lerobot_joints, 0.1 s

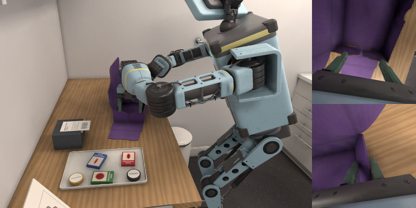R joints 85 33 -75 111 32 -85 72, 547 -118 842, 56 2 -83, 3 -100 0, 33. L joints 102 25 -80 91 78 -93 -25, 524 101 878, 0 -1 -100, -100 -1 0, 87. Torso joints 411. Base. Camera 334 1067 1409, 6 -89 -45, -100 -9 4
{"right_j1.pos": 84.7, "right_j2.pos": 32.7, "right_j3.pos": -75.3, "right_j4.pos": 110.7, "right_j5.pos": 32.3, "right_j6.pos": -84.9, "right_j7.pos": 71.6, "right_grip.pos": 30, "left_j1.pos": 102.1, "left_j2.pos": 25.4, "left_j3.pos": -80.3, "left_j4.pos": 91.4, "left_j5.pos": 77.7, "left_j6.pos": -93.1, "left_j7.pos": -25.1, "left_grip.pos": 79, "t1.pos": 410.8, "forward.pos": 0.0, "left.pos": 0.0, "turn_left.pos": 0.0}

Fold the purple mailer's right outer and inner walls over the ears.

{"right_j1.pos": 84.2, "right_j2.pos": 32.5, "right_j3.pos": -76.9, "right_j4.pos": 108.9, "right_j5.pos": 31.6, "right_j6.pos": -82.7, "right_j7.pos": 71.9, "right_grip.pos": 20, "left_j1.pos": 101.0, "left_j2.pos": 25.2, "left_j3.pos": -81.4, "left_j4.pos": 90.8, "left_j5.pos": 76.3, "left_j6.pos": -91.9, "left_j7.pos": -25.2, "left_grip.pos": 80, "t1.pos": 410.3, "forward.pos": 0.0, "left.pos": 0.0, "turn_left.pos": 0.0}
